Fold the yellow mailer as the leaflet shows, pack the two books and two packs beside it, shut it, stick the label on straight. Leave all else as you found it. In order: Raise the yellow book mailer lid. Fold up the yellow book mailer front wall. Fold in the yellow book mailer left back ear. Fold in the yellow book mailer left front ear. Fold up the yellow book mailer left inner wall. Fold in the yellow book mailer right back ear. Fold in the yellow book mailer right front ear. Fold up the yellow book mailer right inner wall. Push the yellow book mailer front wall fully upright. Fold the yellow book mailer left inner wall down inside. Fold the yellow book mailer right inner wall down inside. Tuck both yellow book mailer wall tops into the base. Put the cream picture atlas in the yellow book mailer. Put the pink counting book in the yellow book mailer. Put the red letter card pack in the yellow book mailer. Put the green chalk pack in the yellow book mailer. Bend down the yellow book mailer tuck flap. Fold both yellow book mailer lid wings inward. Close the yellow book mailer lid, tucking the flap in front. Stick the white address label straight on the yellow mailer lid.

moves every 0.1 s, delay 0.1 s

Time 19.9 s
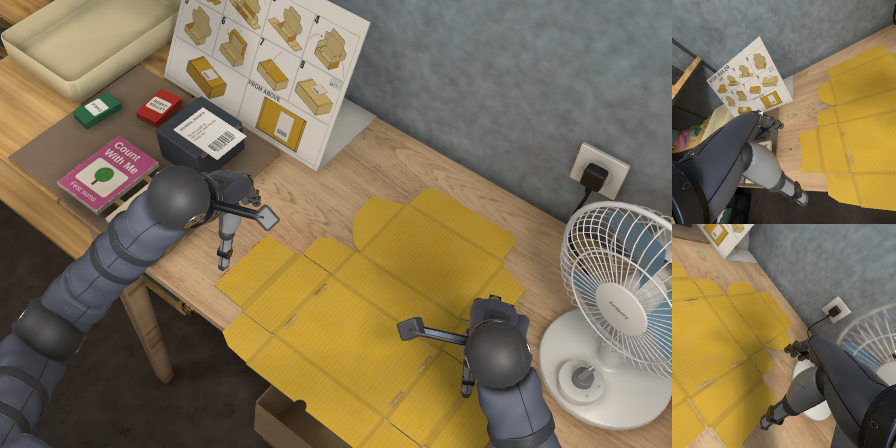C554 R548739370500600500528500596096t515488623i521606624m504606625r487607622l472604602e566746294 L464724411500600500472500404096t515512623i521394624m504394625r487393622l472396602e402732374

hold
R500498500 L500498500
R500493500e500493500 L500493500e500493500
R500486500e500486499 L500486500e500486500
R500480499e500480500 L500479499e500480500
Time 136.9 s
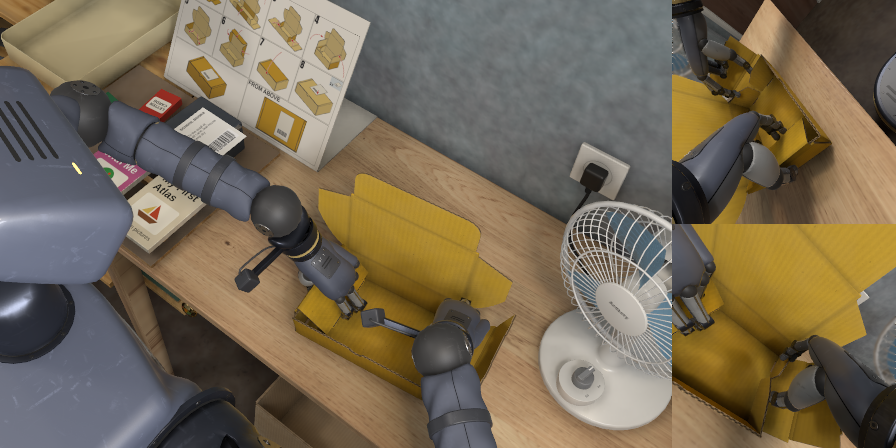C554 R540761384499600505544496590059t515517626i523588626m506593624r491540561l479540555e542716279 L495766409493596529416479550053t515478624i523408625m505412624r490460563l478461557e409694440

R499511496t500488499i501505500m500501502l500501498 Li500501501
Rt500492499m500502502r499501499
Rt501494499i500502499r499502500l500501501 Lt500490498m501502500
Rt501495499i500502499m500502502r500501502l500500502 Li501502500m501502499
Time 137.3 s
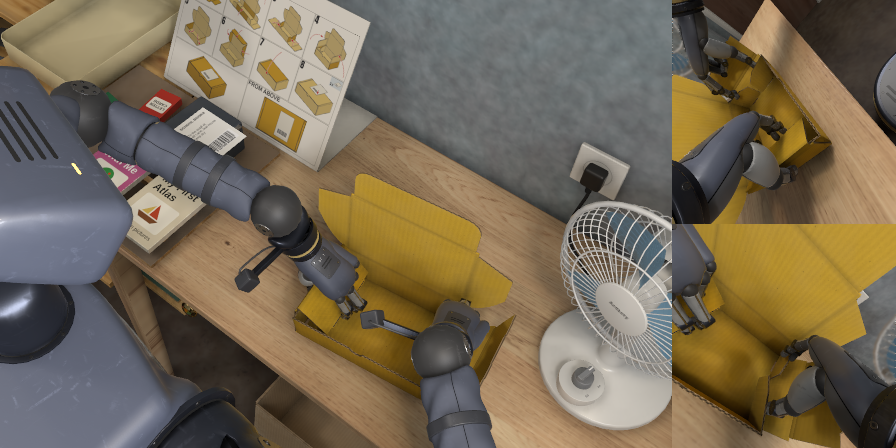C554 R540761383499600505544495590076t514503625i524594626m506595624r490540558l479540553e541716279 L495766409493596529416479550053t515478624i523408626m505412624r490460563l478461557e409694440

R499510498
R499506497t501494500i500504500m500504502r500500502l500500502
R499500497t501491499i500507500m500508502r500498503l500500503
R499495498t501489498i500508499m500510501r500498504
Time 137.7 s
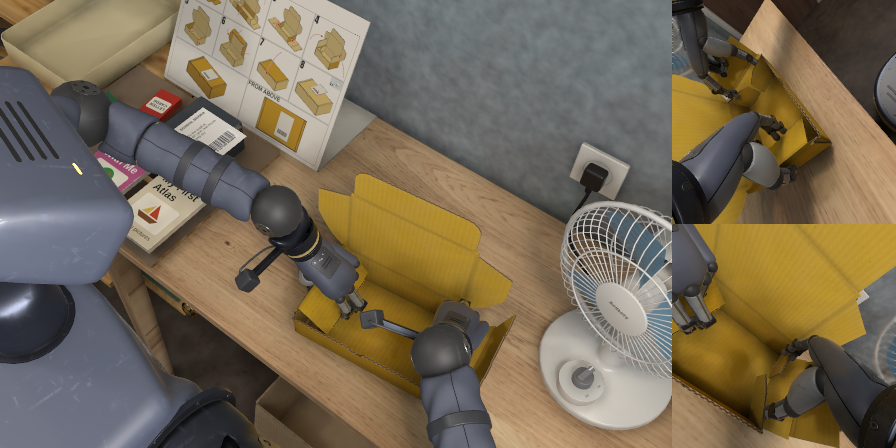C554 R540760383499600504544496590085t514498625i524599626m506597624r490541561l478540555e542716279 L496766409493596529416479550052t515478624i523408626m506413623r490460563l478461557e409694440

R499491500498502502500t501491498i500505499m500509501 Lt499490498i500502500
R498491503497508503500t502492498m500507500r500500502l500500502
R497492506496513503500t501498500 Lm500501500
R498493508495514503500i500501500m500499500r500501501
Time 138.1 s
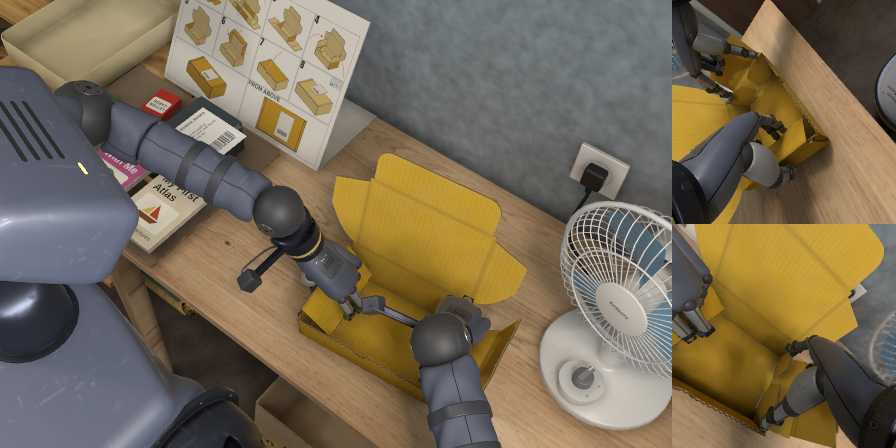C554 R539757383496600501551501586096t515487623i524605625m506608626r490539565l478540558e542716281 L496766408493596528416479550050t515475624i524407625m506412623r490460563l478461557e410694440

R498494508495513502500r500501501l501499501 Lt500494498i499504500
R499497505497508501500 Li499505500m500503500
Lt500495499
R500500499 Lt500496499
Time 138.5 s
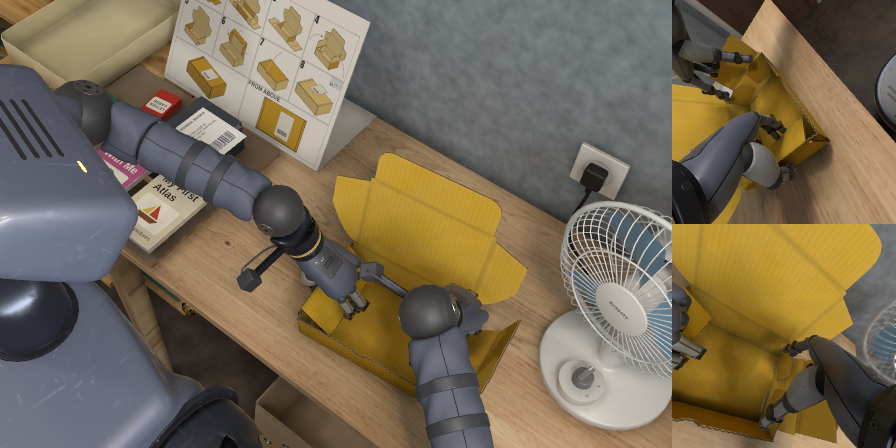C554 R538755386493600497564507577096t516488623i524604625m506607626r490540566l479540559e540719289 L496766409493596528416479550050t514474623i523407625m506411623r490460563l478461557e410694440

Lm499503501
Li500505501
Lt501496500
R499500500 Lm500502500
Lt501496500
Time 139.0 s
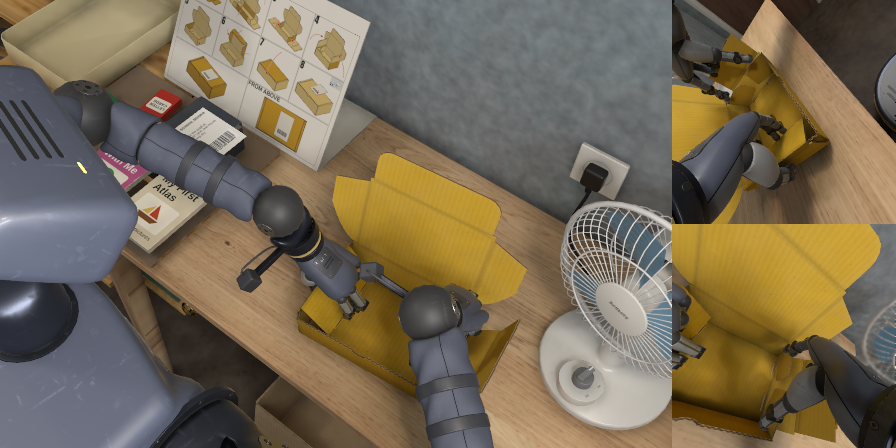C554 R538755386493600497563507577096t516488623i524604625m506607626r490540566l479539559e540719289 L496766409493596528416479550050t514476624i523408625m505413624r490460563l478461557e410694440

hold
Lt501496499
Li500504500
hold
Rt500499500i500503499
Rt500494498i499510496m500504498r499500506l500499501 Lt501496499m501501499
Rt499486492i498517490m499512492r498507527l500500517
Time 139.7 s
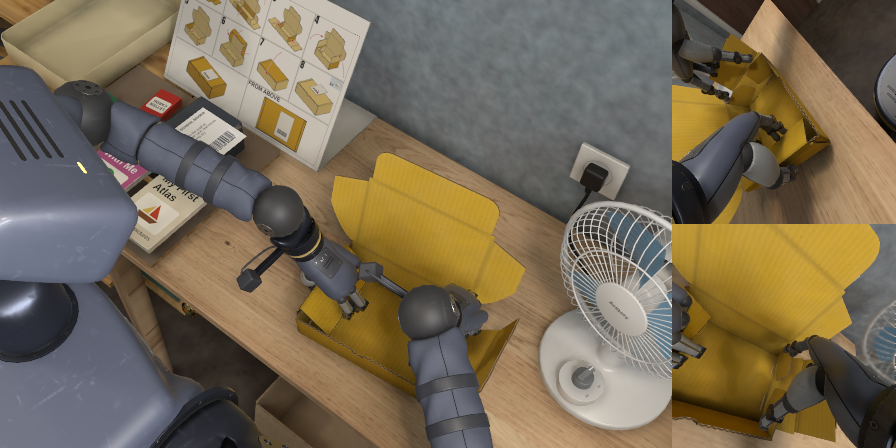C554 R538755386493600497563507577096t516488623i524605625m506607626r490540566l479539559e540719289 L496766409493596528416479550050t515477624i523409625m505413624r490460563l478461557e410694440

Rt500480487i498520485m498518487r496544547l497519540
Rt502483486i498515488m498517487r498578534l492561538 Lm500501500
Rt500490491i499510490m499511491r498577507l490580507 Lm499500500
Ri500504495m500506495r499545491l492559485 Li500503500
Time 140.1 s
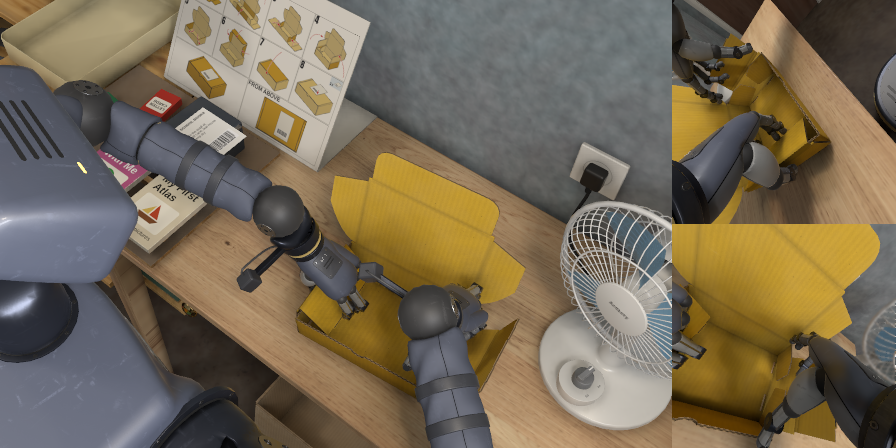C554 R538755386493600497563507577096t516468611i521626612m504624613r488583615l475562603e540719289 L496766409493596528416479550051t515477624i523409625m506413623r490460563l478461557e410694440

Rr501517492l498527480
Rr500506496l501509490
R500500499t500507506i500490508m500491507r500493507l504493507 Lt500496500m500500501
R500501498t500512510i500488510m500488510r500489509l503492509
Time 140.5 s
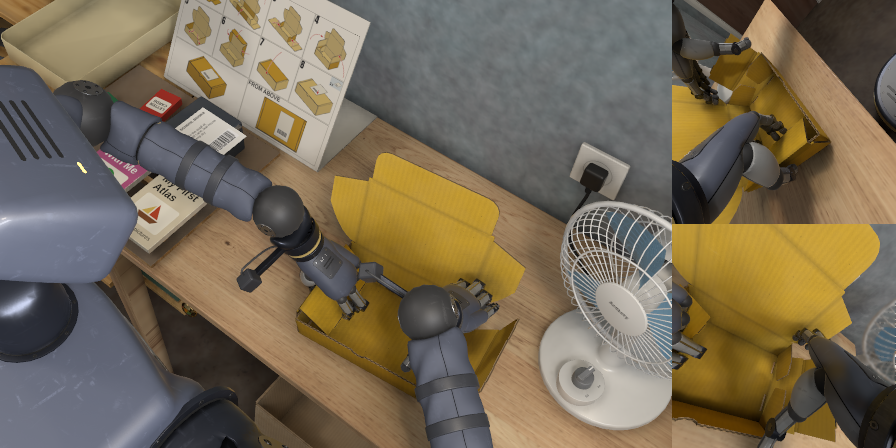C554 R538755386493600497563507577096t515463606i521630607m504630608r488629605l469623585e540719289 L496766409493596528416479550051t515477624i523409625m505413623r490460563l478461557e410694440

R500502497t500511508i500488509m500488509r500488509l502492508
R500502497500499500500t500509506i500495504m500495504r500495504l500496504 Lm501500500
R500502497i500495503m500495503r500496503l500497503 Lt500496499
R501502497499499499500i500499501m500499501
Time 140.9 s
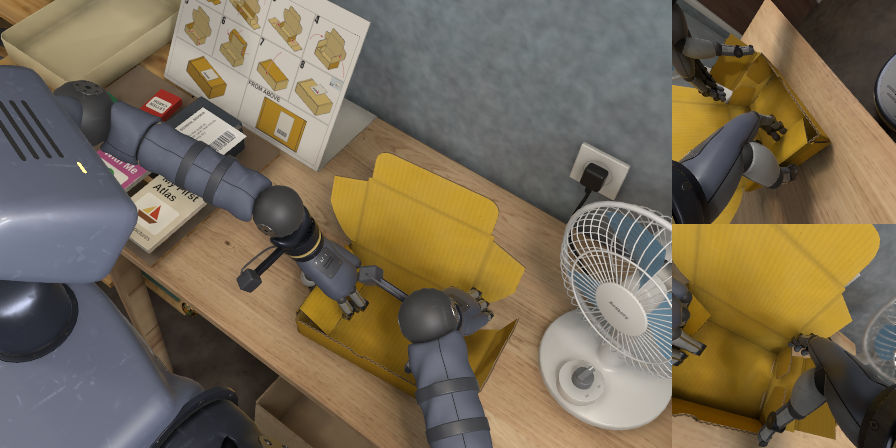C554 R538755385493600497563507577096t515476616i521617617m504617619r488617615l472614595e540719288 L496766409493596529416479550051t515477624i523409625m505413624r490460563l478461557e410694439

R501502497t500496498i500498501m500499501 Li499503500m500499500
R500502497t500494496i500499501m500499501
R500501498500499500500t500501500
Rm500499500 Li500503501
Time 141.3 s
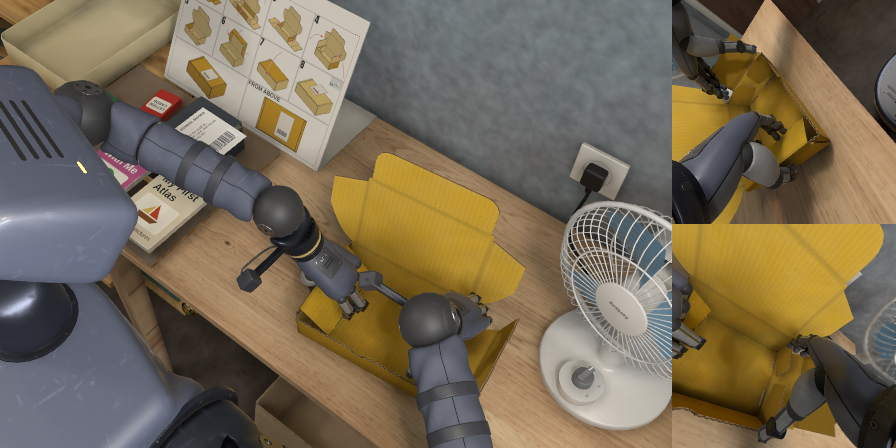C554 R538756383494600496562507578096t515475616i521614619m504615620r488615617l472612597e540719287 L496766409493596528416479550051t515477624i523409625m506412624r490460563l478461557e410694440

Rt500508503i500497501m500499500
R500500500t500501501i500499500
Rt500501501i500499501
R500502500t500499500i500501500m500501500 Lm500501500
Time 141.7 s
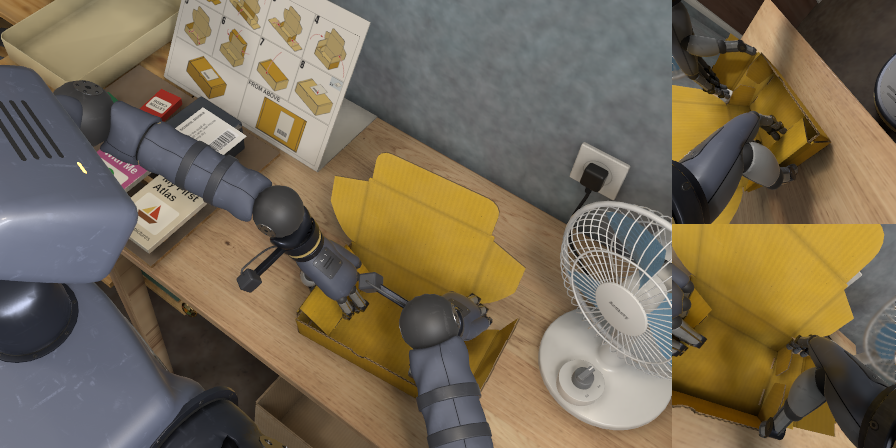C554 R538756383494600496562507579096t515481619i521612620m504614621r488615617l472612597e540719287 L496766409493596528416479550051t515477624i523408626m506412624r490460563l478461557e410694440

R500506499498500501500 Lt499497499
R499508498497500502500i500501499
R497507496497500502500 Li500503500
R495509493497500503500m500499501 Lt500497499
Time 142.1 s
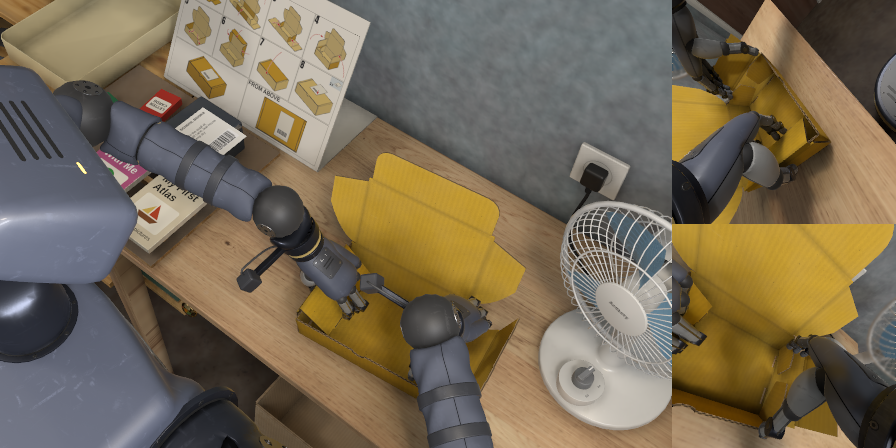C554 R538758383493600494562509578096t515480619i521613620m504615620r488615617l472612597e540719287 L496766409493596528416479550051t515477624i523409626m506412624r490460563l478461557e410694440

R494511493497500503500
R495513493498500501500m500498502
R495515494501500499500 Lt500498500m499501500
R496517493505500496500 Li500503500
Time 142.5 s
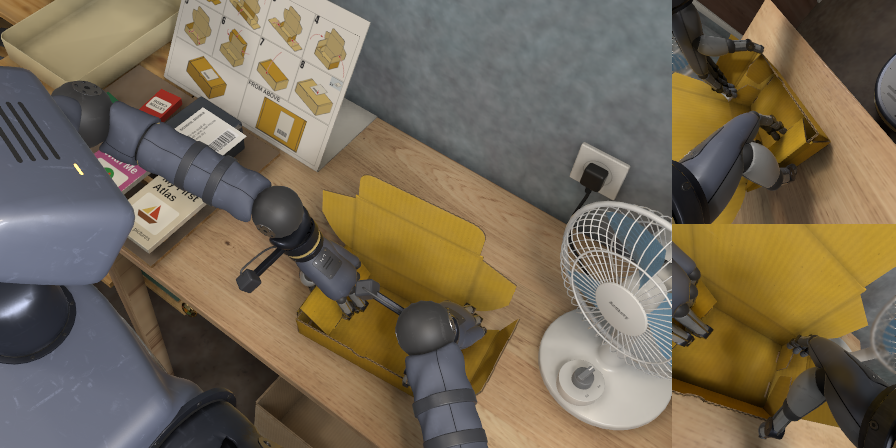C554 R536759380493600494562509578096t515480619i521614619m504614620r488615617l472612597e539720285 L496766408494596529416479550051t514476623i523408625m506412624r490460563l478461557e410694439

R496519493508500494500
R497518494506500495500m500497503
R498513496501500499500 Lt501498500
Rm500493504 Lm501500499
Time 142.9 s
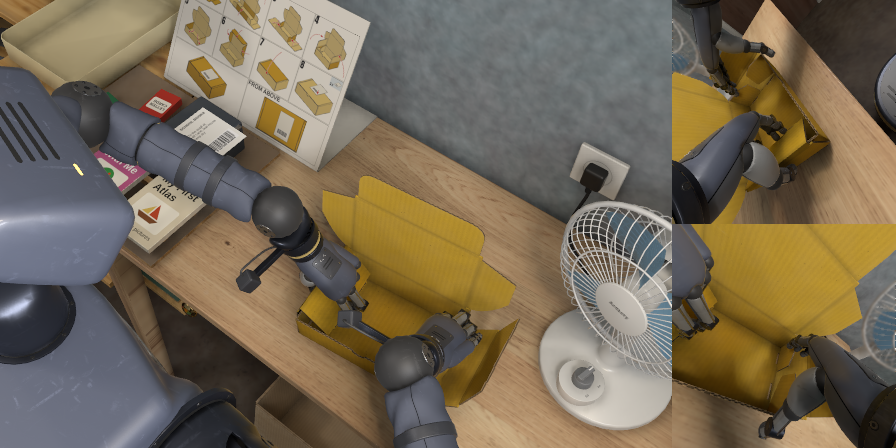C554 R535763379504600508562491578096t515480619i521614619m504619619r488615617l472612597e535722277 L496766408493596529416479550051t514477624i523408625m505412624r490460563l478461557e410694439

hold
Rm500491504
R501509499t500508505i500492505m500487506r500492505l500491506
R501508500t500508504i500495503m500495501r500495503l500495503 Li500504500m500500501
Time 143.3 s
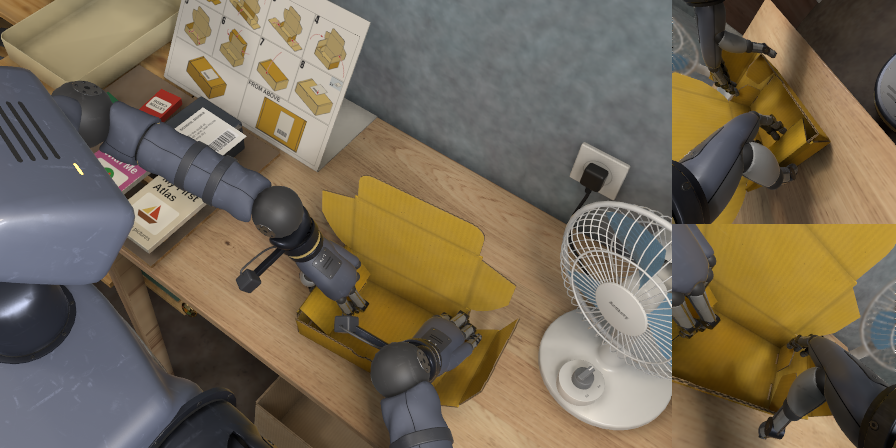C554 R535763379505599509562490578096t515480619i521614619m504619620r488615617l472612597e535722276 L496766408493596529416479550051t515476624i523408625m506412623r490460563l478461557e410694439

R501509500t500507502i500497501m500493502r500494503l500496503
R502509500497500503500t500508502i500496501m500491503r500495501l500499501 Lt500499500
R502508501
R502507501i500501499
